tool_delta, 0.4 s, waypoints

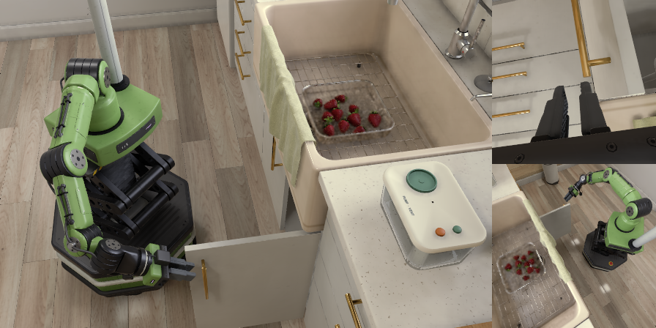R -140 1144 654, 81 56 14, -18 1 98, 19. Camera 1779, 1 74 67, 100 -1 0

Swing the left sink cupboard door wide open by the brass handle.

R424543490507502503500
